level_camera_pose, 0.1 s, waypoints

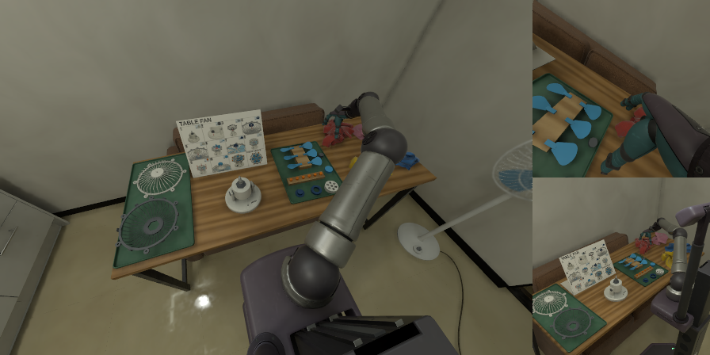R 334 575 764, -10 99 -3, -29 0 96, 96, tips 15 -12 123, 24 105 124, 6 106 125, -10 40 66, -21 39 60. Base. Camera 775, 0 79 61, 100 0 0
R583644441490599497471500596096t500500500i500500500m500500500r500500500l500500500 B500500500

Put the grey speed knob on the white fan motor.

R583648441490599497472500596096i499500500r500499501 B500499500
